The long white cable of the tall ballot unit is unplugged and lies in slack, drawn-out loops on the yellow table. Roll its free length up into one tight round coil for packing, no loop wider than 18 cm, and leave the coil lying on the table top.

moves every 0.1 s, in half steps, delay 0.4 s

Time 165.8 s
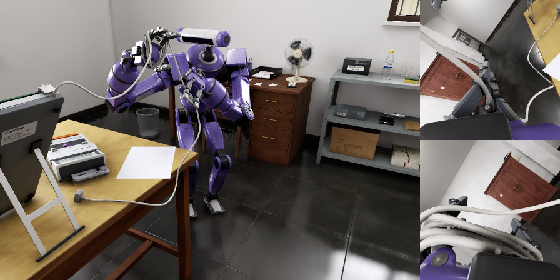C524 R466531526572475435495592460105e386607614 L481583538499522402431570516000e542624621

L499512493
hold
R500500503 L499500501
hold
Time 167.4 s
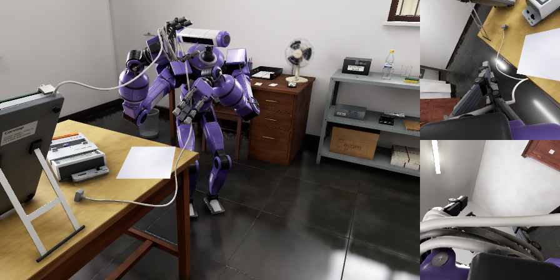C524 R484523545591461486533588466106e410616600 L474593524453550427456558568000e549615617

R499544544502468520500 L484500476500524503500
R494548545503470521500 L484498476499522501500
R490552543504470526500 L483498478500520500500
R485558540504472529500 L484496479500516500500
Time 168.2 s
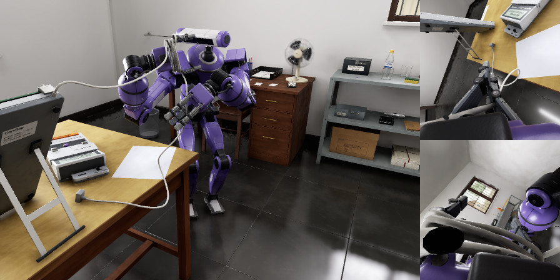C524 R485541565593483532523596484106e413615598 L467593513429551451484556581000e543601612

R463576525502490538500 L486488491494504500500
R459574520499492538500 L486488493492500499500
R458572516498492540500 L489486494490496498500
R455572513496494538500e456472520 L489484496487494498500
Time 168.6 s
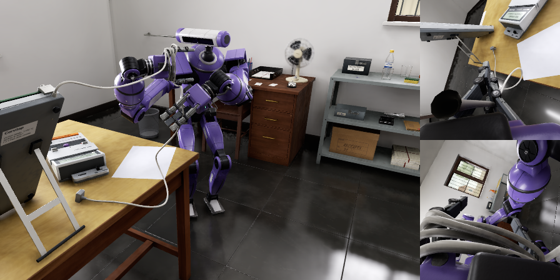C524 R479555572589504546502599486106e408613599 L465592509426550454490560580000e538594611

R451572508495498539500e441458530 L492484499486492499500
R449570505493502538500e432444538 L493482501484488500500
R449566500491504538500e432436544 L496480504483486499500
R446566497491508538500e436430546 L498480504483484502500
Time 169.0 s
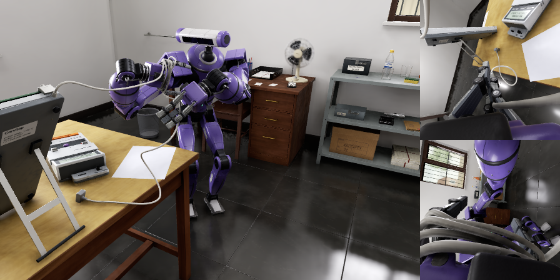C524 R470571576581529551476596485106e400610603 L462589507427547450491566575000e536592611

R445562492491514538500e443434548 L502478506483484505500
R444560488489518536500e447436552 L505476506483484505500
R444556485488522532500e455442548 L511474509483482505500
R444550482487524530500e460452549 L513474512481482506500
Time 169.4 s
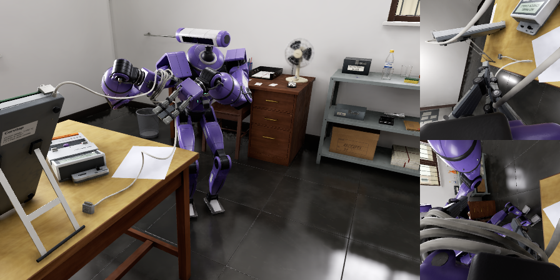C524 R459587576570552549451585479105e387600610 L459586509433540438485575565000e538598612

R446546475484528527500 L515472514481482509500
R448540471483530526500 L512472519482482510500
R450534467482534522500 L514472522482482510500
R451530463481536517500 L520472522481482509500
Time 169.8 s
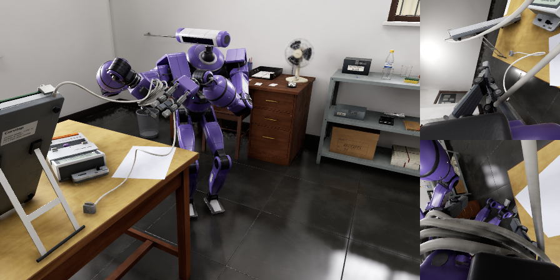C524 R447599573557573538430567476105e378587618 L458581512443527422473583549000e539608614

R453524459479536513500 L524470524482482510500
R456518456477536510500 L524470527484482512500
R462510457476536506500 L521472530482482510500
R465504454476536503500 L525472531481482512500
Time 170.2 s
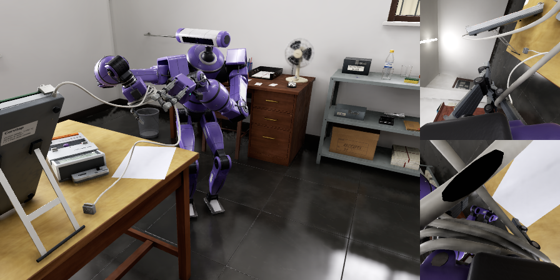C524 R437606567546587518415549480104e372578626 L457576518455511411461587530000e535618618

R469498453475534498500 L529474533481482512500
R476488452473532497500 L522478537481484512500
R480478451471530494500e495548510 L519480539481482512500
R483472451471530491500e498550507 L523480538482480510500
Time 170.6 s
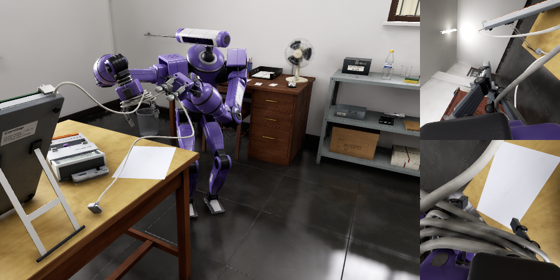C524 R429609558537593494407537491104e369579631 L460570525471494405451587509000e528628624

R489466451471528488500 L523484538484482512500
R497458452471526485500 L523486538484482512500
R501452453471524483500 L523490538484482512500e479522527
R506444455470522481500 L523490535487482512500e493514514
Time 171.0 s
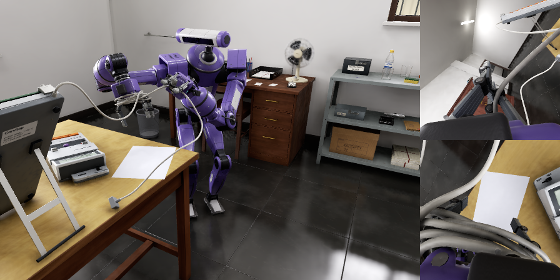C524 R425605548533589468407536504104e367585634 L464566533486478404444582489000e521636632

R511440455470520478500 L525494534488482513500e504506502
R515436457470518476500 L526494533488482513500e501506504
R518430460472514471500 L528498529491484514500e495508510
R524426463474512470500 L526502523493486514500e503502503
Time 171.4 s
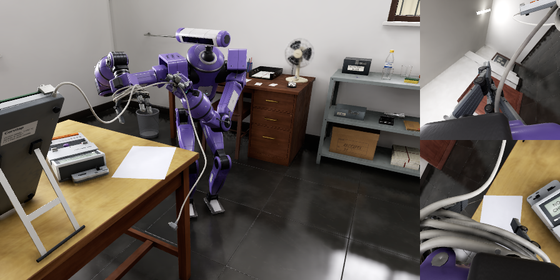C524 R425596538532577445412545511105e367591635 L468563542502465406440575471000e515642638

R526424466475510469500 L527508519495486512500e510498494
R532420469474506467500 L527510516498486513500e507500496
R538420474475502466500 L525512510501490513500
R541418480477498467500 L521512506501492513500
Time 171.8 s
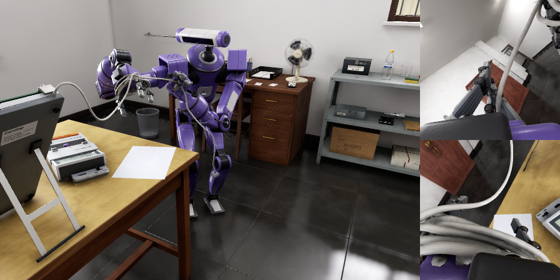C524 R429583530535558427421560509106e368594633 L473562548519459411438565457000e514643640

R545420484477496467500 L520516501503492513500e493500504
R549420489478494466500 L519518497505496514500e500496497
R550422493479490468500 L516516491508500515500e505496493
R551422497481486469500 L515518487511502512500e505496493
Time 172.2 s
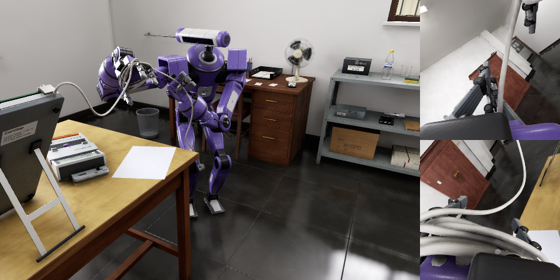C524 R437567524543535417436577500106e371597630 L479564551532460414436558449000e514642639

R551426503482484468500 L513520481512504511500e501498499
R552430507483482469500 L510520478512508511500e499500501
R553436512485480474500 L507522475514512509500
R553440515486478475500 L503522470515516508500
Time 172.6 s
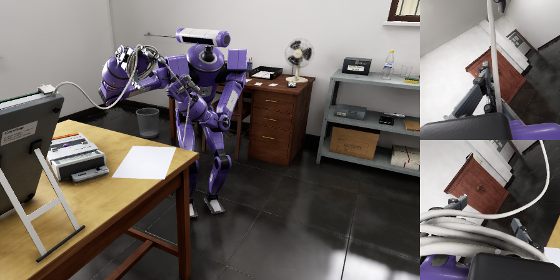C524 R448550522553511416456588483106e375600624 L483568550538468413432553450000e513642639

R554444519487474474500 L501522465517520507500
R552450523490472477500 L498522462518522505500
R549458526491470478500 L495520461517526504500
R548462530491468481500 L491520463517530504500
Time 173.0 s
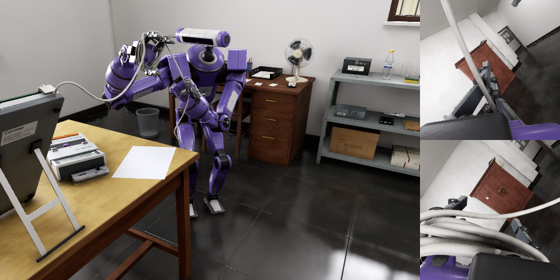C524 R459535524564488424479592468107e382603617 L485572545534479408424552460000e514642639

R546468531494468484500 L490520461517532501500
R541474531495470488500 L488516462516530500500
R524484521498480494500 L491510478508520501500
L495504494503508500500
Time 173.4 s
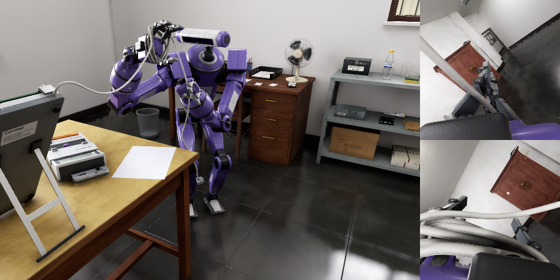C524 R471525529575471441503591459107e391607610 L484577536518492402417553481000e515642638

hold
hold
hold
hold
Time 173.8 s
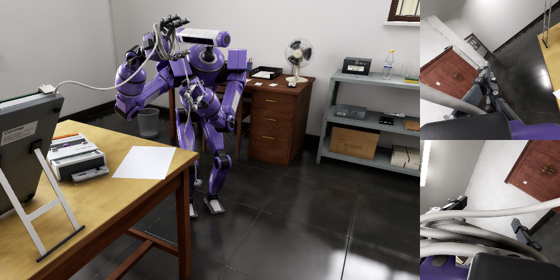C524 R478521534582464456517589458107e400611604 L482580530500501400415553501000e520640635

R500500500 L500500500
hold
hold
hold
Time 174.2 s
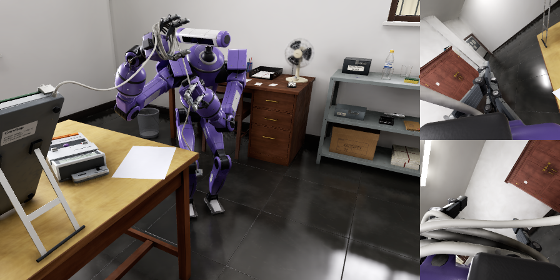C524 R477521534582464456517589458107e400611603 L482580530500502400415553501000e520640635

hold
hold
hold
hold
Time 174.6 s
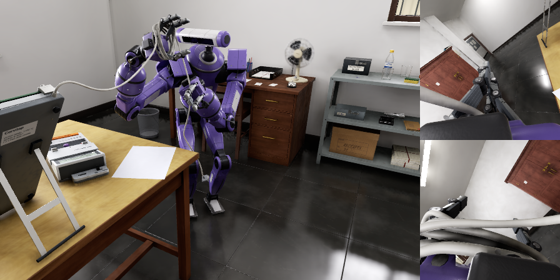C524 R477521534582464456517589458107e400611604 L482580530500502400415553501000e520640635

hold
hold
hold
hold
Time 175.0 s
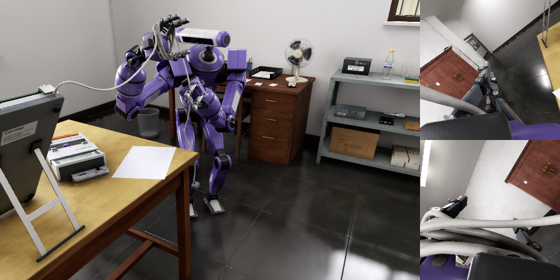C524 R477521534582464456517589458107e400611604 L482580530500502400415553501000e520641635

hold
hold
hold
hold
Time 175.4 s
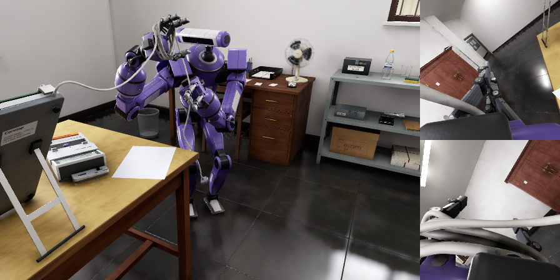C524 R477521534582464456517589458107e400611604 L482580530500502400415553501000e520641635

hold
hold
hold
hold
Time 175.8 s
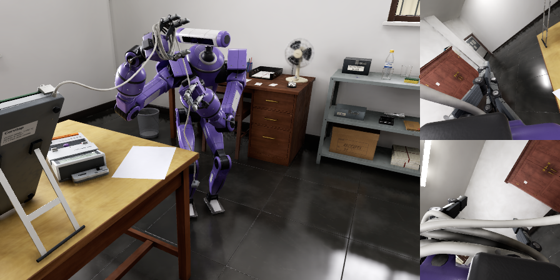C524 R477521534582464456517589458107e400611604 L482580530500502400415553501000e520641635

hold
hold
hold
hold
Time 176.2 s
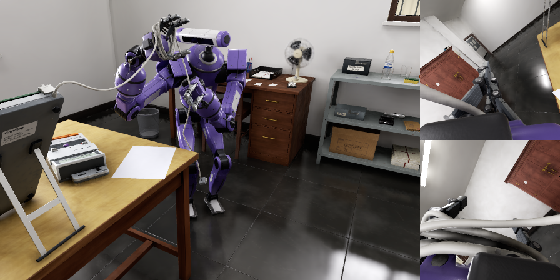C524 R477521534582464456517589458107e400611604 L482580530500502400415553501000e520641635

hold
hold
hold
hold
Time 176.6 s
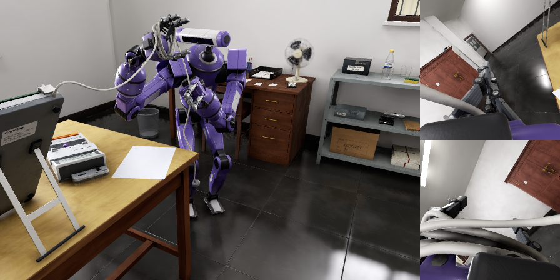C524 R477521534582464456517589458107e400611604 L482580530500502400415553501000e520641635

hold
hold
hold
hold
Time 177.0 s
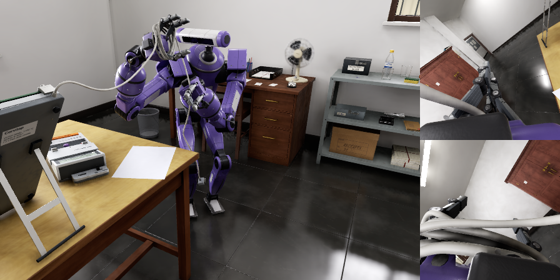C524 R477521534582464456517589458107e400611604 L482580530500502400415553501000e520641635

hold
hold
hold
hold
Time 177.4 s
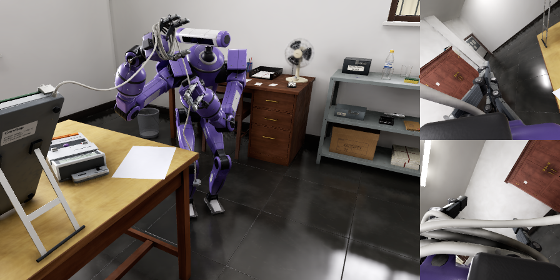C524 R477521534582464456517589458107e400611604 L482580530500502400415553501000e520641635

hold
hold
hold
hold
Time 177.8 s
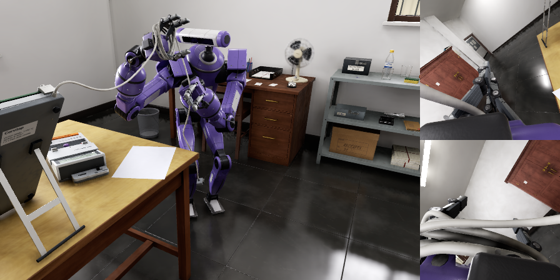C524 R477521534582464456517589458107e400611604 L482580530500502400415553501000e520641635

hold
hold
hold
hold
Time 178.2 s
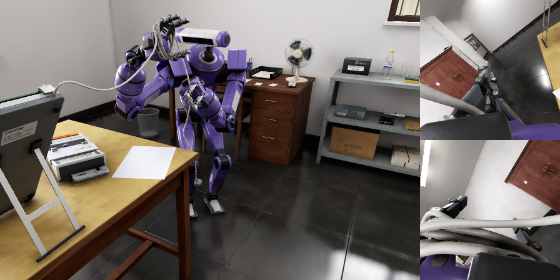C524 R477521534582464456517589458107e400611604 L482580530500502400415553501000e520641635

hold
hold
hold
hold
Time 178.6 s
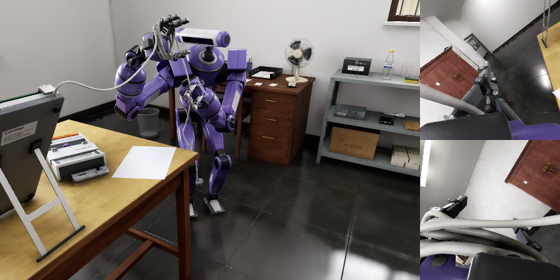C524 R477521534582464456517589458107e400611604 L482580530500502400415553501000e520641635

hold
hold
hold
hold
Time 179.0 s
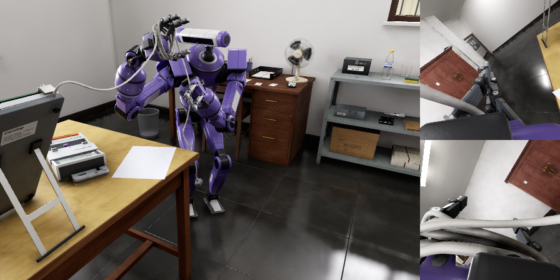C524 R477521534582464456517589458107e400611604 L482580530500502400415553501000e520641635

hold
hold
hold
hold
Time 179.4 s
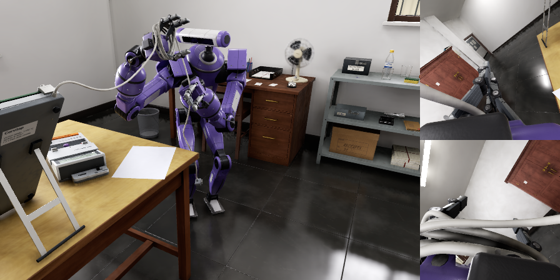C524 R477521534582464456517589458107e400611604 L482580530500502400415553501000e520641635

hold
hold
hold
hold
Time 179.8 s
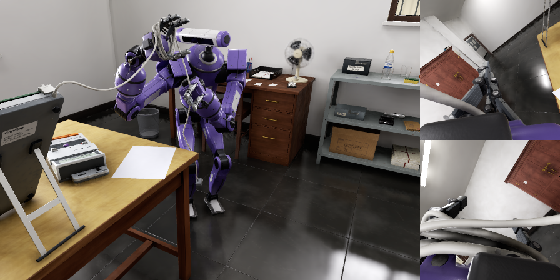C524 R477521534582464456517589458107e400611604 L482580530500502400415553501000e520641635

hold
hold
hold
hold
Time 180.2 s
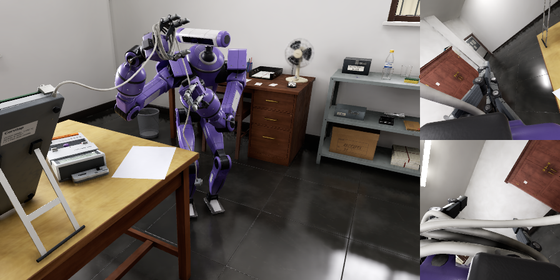C524 R477521534582464456517589458107e400611604 L482580530500502400415553501000e520641635

hold
hold
hold
hold
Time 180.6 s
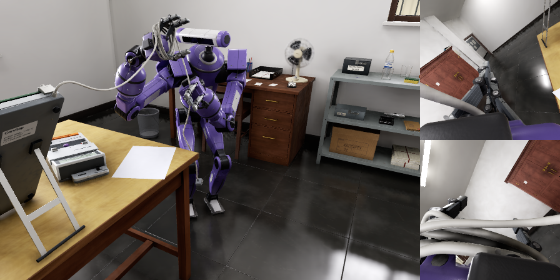C524 R477521534582464456517589458107e400611604 L482580530500502400415553501000e520641635

hold
hold
hold
hold
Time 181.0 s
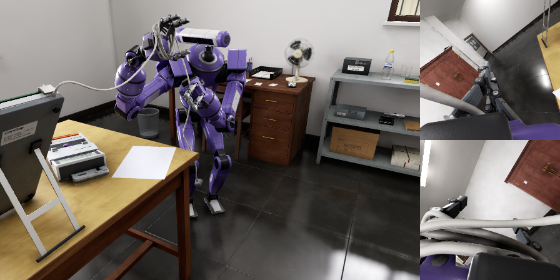C524 R477521534582464456517589458107e400611604 L482580530500502400415553501000e520641635

hold
hold
hold
hold
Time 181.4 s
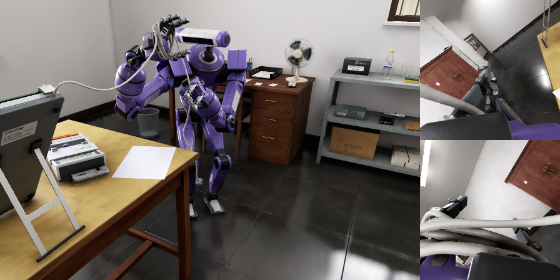C524 R477521534582464456517589458107e400611604 L482580530500502400415553501000e520641635

hold
hold
hold
hold
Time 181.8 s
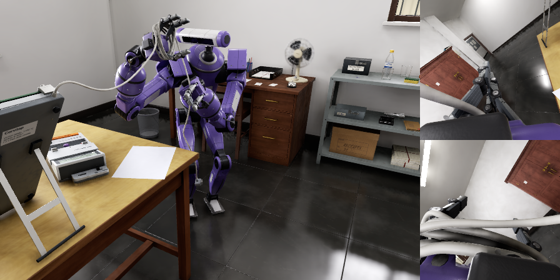C524 R477521534582464456517589458107e400611604 L482580530500502400415553501000e520641635

hold
R508498509500490497500 L493510493509512495500
R516498518499482496500 L485520484519524491500
R521500521499480499500 L486524478520530490500
R518502524499478499500 L484524479520532490500
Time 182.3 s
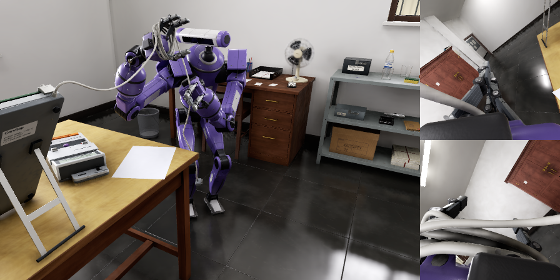C524 R477521534582464456517589458107e400611604 L482580530500502400415553501000e520641635

R515502526500476497500 L484522482519532488500
R515504526501476499500 L484520482519532488500
R515508526501476501500 L484520482519532488500
R514510528500476503500 L483520483516534488500
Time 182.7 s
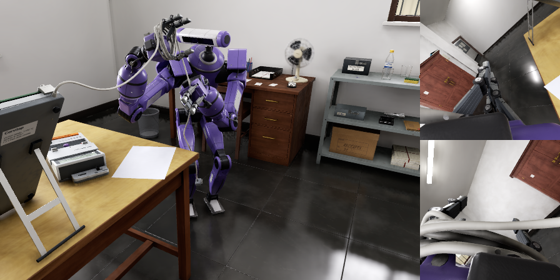C524 R480521537585461465523588460107e405614602 L480584527486512402419556518000e525638632

R511512530501476504500 L485518484515534490500
R511514530502474506500 L487518482515534490500
R511516533501474507500 L487516482513534488500
R508520536501474510500 L488516484512534487500
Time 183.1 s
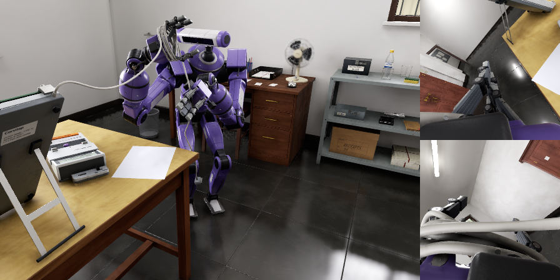C524 R483522543590460480531588464107e411616599 L476588523466528410432558544000e533631626

R505526539503472513500 L488514484512536487500
R503530540503472516500 L487514482512536489500
R499538541504470520500 L488514481510534491500
R493544546504470523500 L490516480509534489500
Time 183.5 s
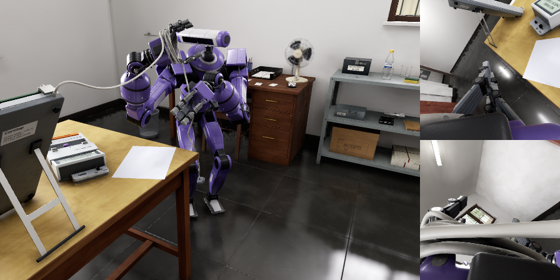C524 R486526550593462498535589470107e415618598 L473592519448541425451557565000e538622620

R487546549504472529500 L493518477510530491500
R483550550507474532500 L494516476512526495500
R477556550508478536500 L494514476511522498500
R471562549510484539500 L497514473514518501500
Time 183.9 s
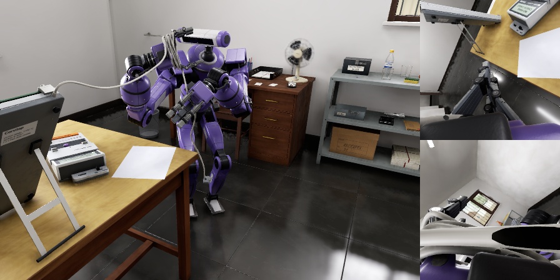C524 R486534557594471518532592478107e417617597 L469593516436551443475557578000e539609614

R469566549513490542500 L502512472517516501500
R500500500500500500500 L500500500500500500500
R507482493503506495500 L494466508496504504500
L482436516
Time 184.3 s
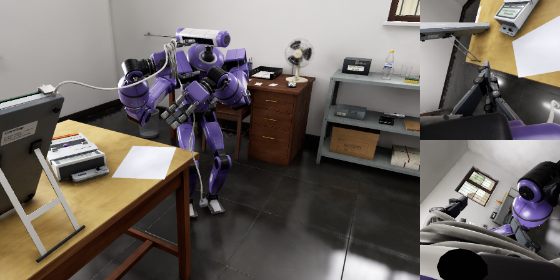C524 R484544564591486538523596482105e415614596 L465593514431554453493560580000e536599612

R500494503
L500508497
R503506492507508505497
hold
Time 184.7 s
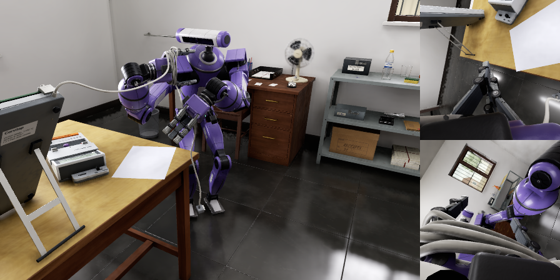C524 R481553566584496554519596478106e418612594 L467604511436557449494563577000e536604613

hold
hold
L501502499
hold
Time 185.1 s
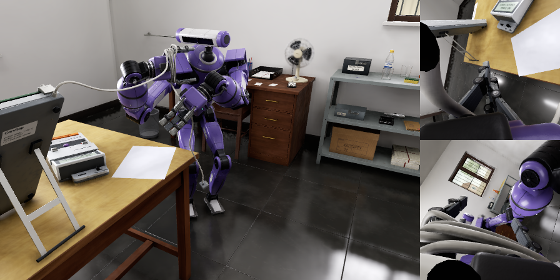C524 R481552566588496547515597481107e415613596 L464599512432556454496561579000e534599612

hold
hold
hold
hold
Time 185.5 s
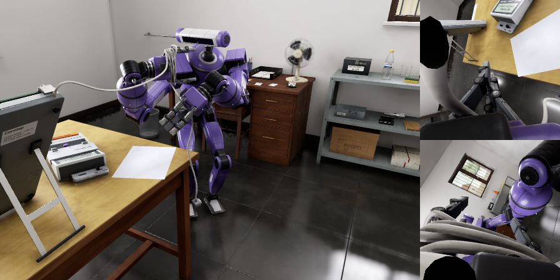C524 R481552566588496547514597481103e414613597 L464598512431556454496560580000e534598612

hold
hold
hold
hold
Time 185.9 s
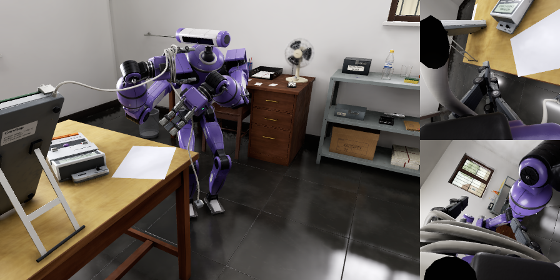C524 R481552566588496547514597481103e414613597 L464598512431556454496560580000e534598612

hold
hold
hold
hold
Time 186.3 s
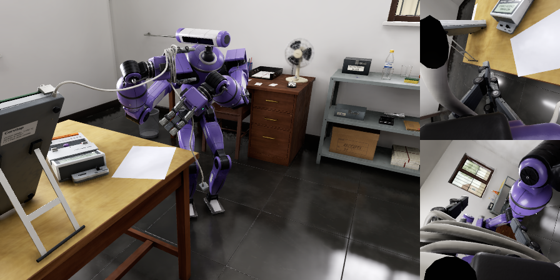C524 R481552566588496547514597481103e414613597 L464598512431556454496560580000e534598612

hold
hold
hold
hold
